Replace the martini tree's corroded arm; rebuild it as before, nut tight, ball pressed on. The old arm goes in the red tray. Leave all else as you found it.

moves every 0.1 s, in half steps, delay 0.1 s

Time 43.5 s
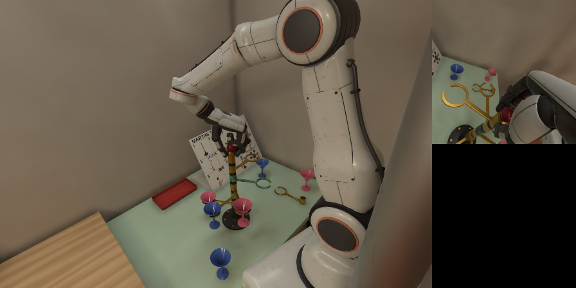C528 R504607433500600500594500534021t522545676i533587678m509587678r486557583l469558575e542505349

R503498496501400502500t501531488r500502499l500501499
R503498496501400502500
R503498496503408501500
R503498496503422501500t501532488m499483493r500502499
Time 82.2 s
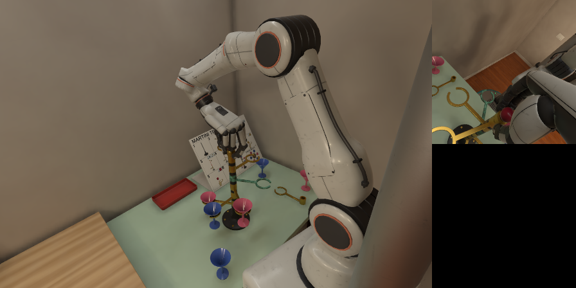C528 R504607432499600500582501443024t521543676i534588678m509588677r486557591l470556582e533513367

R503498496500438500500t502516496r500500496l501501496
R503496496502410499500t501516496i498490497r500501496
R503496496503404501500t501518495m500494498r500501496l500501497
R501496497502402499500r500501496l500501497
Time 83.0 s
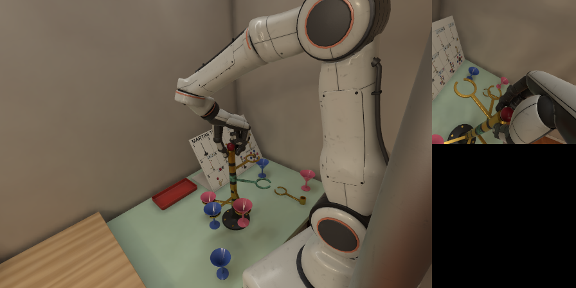C528 R504607432500600500580500559022t522544676i534588678m508587677r486558582l470558574e547504344

R503496496501402502500r499502498l500501498
R502496495504410503500
R502496495504424503500
R502496495502434504500r500502499
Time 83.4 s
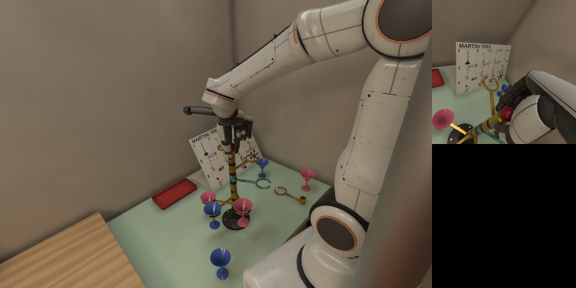C528 R505607432500600500523500597022t522545676i535589679m508588677r486560580l469559572e562502328

R503496496501442502500
R503496496501456502500
R503496496502464504500
R503498496502466504500t500515496
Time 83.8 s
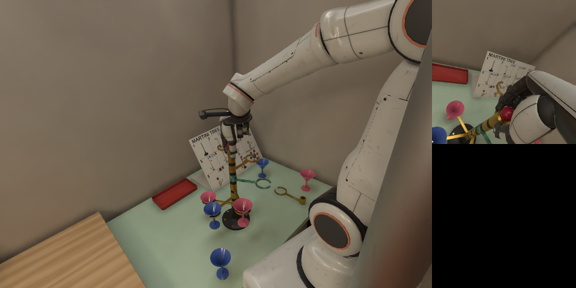C528 R505607432500600500484500599022t521545676i535589679m508589678r486561579l469559572e566503321

R503496496501466502500
R503496496498468501500
R503498496498468501500
R503498496499468503500
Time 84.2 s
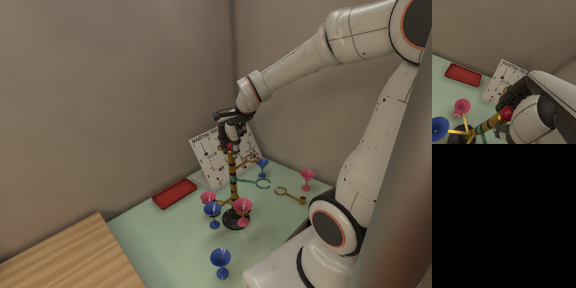C528 R505607432500600500458500591022t521545676i535589679m508589678r486561579l469559572e566503319

R503498496499468503500
R504498498498468501500
R503498496498468501500
R503498496498468501500
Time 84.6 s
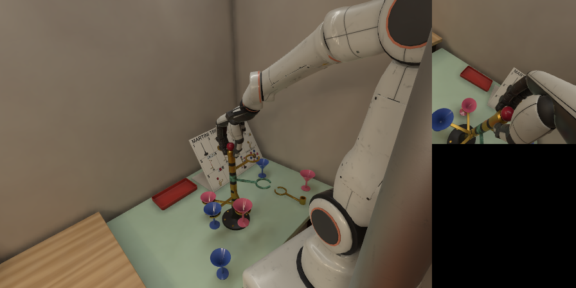C528 R504607432500600500437500578022t520545676i535589679m508589678r486561579l469559572e563503320

R503498496498462501500
R504498498499454503500
R504498498497448504500
R503498496496446502500i497487496
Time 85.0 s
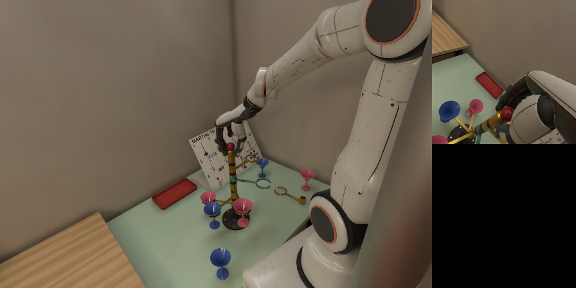C528 R504606432499600501416499554022t520546676i535589679m508589678r486561579l469559572e561502325

R501498497498436501500
R504498498498426501500
R504498498496416500500
R502498499497408499500
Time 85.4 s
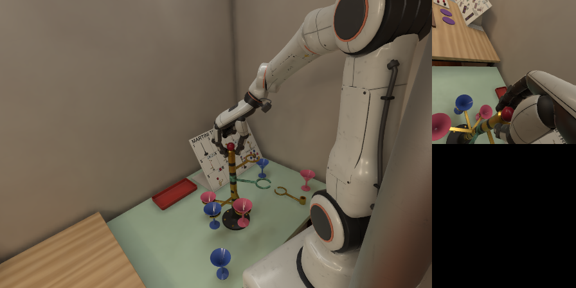C528 R504606432499600502400499506022t519545676i534588679m508589678r486561579l469559572e557502339

R502498499497404499500
R502498499496402500500
R502498499495426498500
R502498499495466498500t503516495
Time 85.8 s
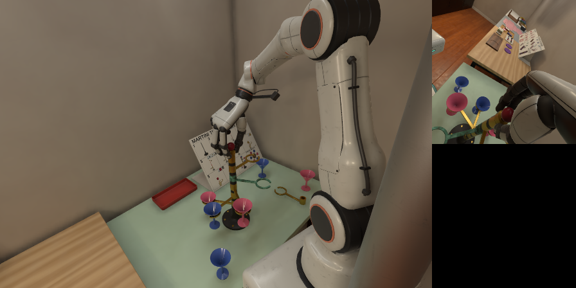C528 R504606433498600502421499439022t519545676i534588678m508588678r486561579l469559572e552507360

R503498496496492497500
hold
hold
Rt502508498i499494498m500496498
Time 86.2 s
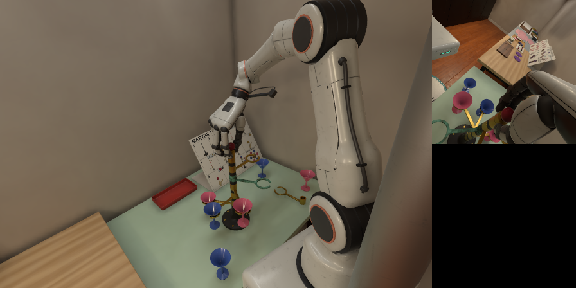C528 R504606433499600500426499432022t519544676i534587678m508588677r486561579l469559572e550508365

Rt500501500i500501500m500500501
Rt500499500m500501500
Rt500499500i500502500m500502500
Rt501498500i500502500m500502499
Rt501498500i500503500m500502500
Rt501492500i500509500m500508500r500497504l501498504
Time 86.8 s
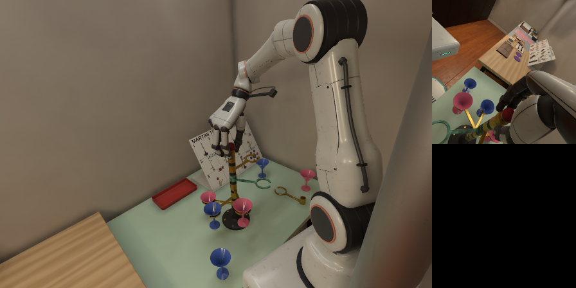C528 R505606432499600500426499433028t519541676i534590679m508591678r486561579l469559572e550508365

Rt501494500m501508500r500496505l500498505
Rt501496500m501505500r500497509l501497509
Rt501499500r500499505
R502498499500522500500r500500504l500500504
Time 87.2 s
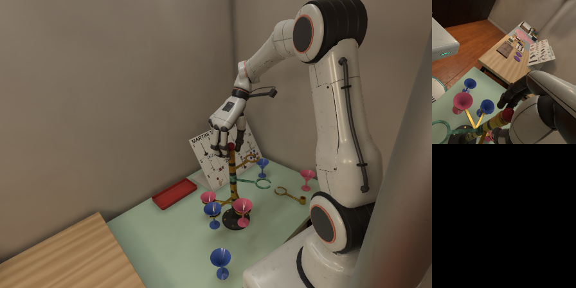C528 R505606432499600500426499433042t520535676i534598678m509599678r486557587l469556579e550508365

R502498499500562500500r500500503l500500503
R503496496501588502500t501500500
R504494494503598501500r500500503l501500502
R503494496503596501500r500500503l501500502
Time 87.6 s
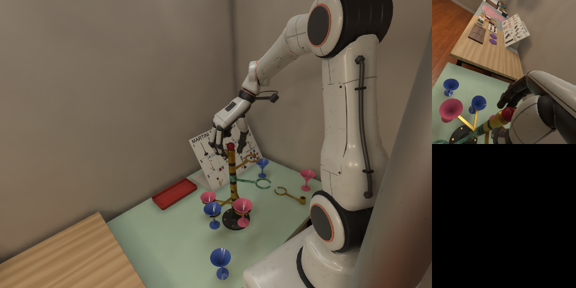C528 R505606432500600499403499474042t521535676i534598678m509599678r486557591l469556583e554505356

R501496497504590503500
R501496497504582503500
R501496497504570500500
R501496497504556500500
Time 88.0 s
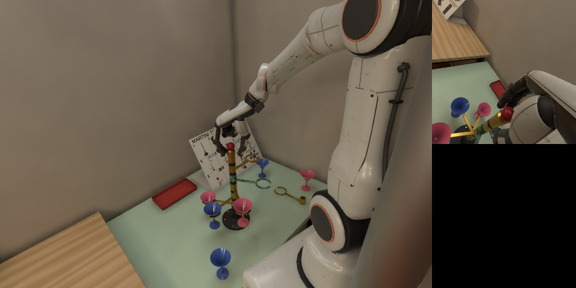C528 R505606432499600498408500539042t521535676i534598678m509598678r486557593l470556585e558502335

R501498497504552500500
R501498497502548499500
R499496498502542499500
R500496500502536499500
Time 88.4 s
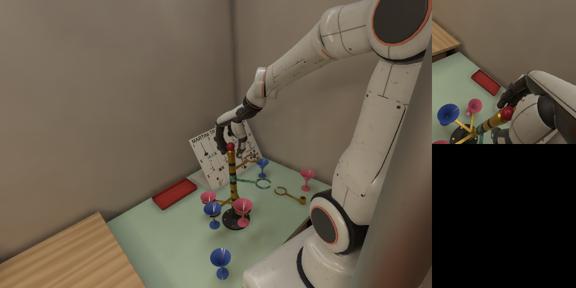C528 R505606432499600498429500570042t521535676i534598678m509598678r486557593l470556585e561502323

R500496500502534499500
R500498500502534499500
R500498500502534499500
R499498498502532499500
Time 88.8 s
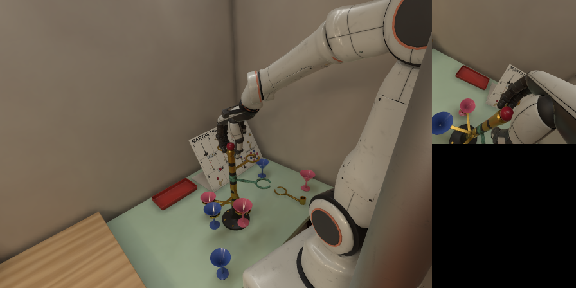C528 R505606432499600499450500587042t521535676i534598678m509598678r486557593l470556585e564503319

R499498498502532499500
R500498500502532499500
R500500500501532497500
R500500500499534498500
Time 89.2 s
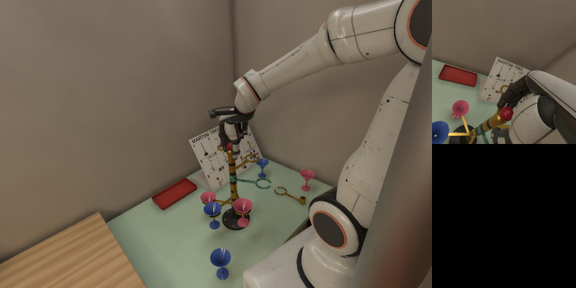C528 R505606432499600500473500596042t521535676i534598678m509598678r486557593l470556585e567503318

R500498500500534500500
R500498500499542498500
R500498500499554498500
R498500501501562497500
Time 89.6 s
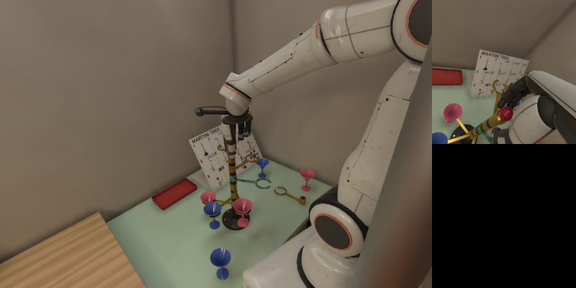C528 R505605432498600500504500600042t521535676i534598678m509598678r486557593l470556585e567503321

R499500503499574498500
R499500503499586498500
R498500501496596497500
R498502501496596497500
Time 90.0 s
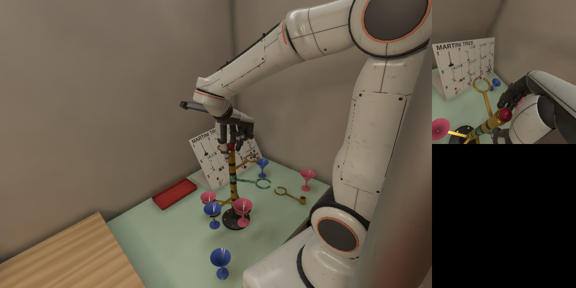C528 R504605432498600502559500580042t521535676i534598678m509598678r486557593l470556585e559502332

R500502500496598497500
R502502499495598498500
R503502501496600500500
R501502502496598500500
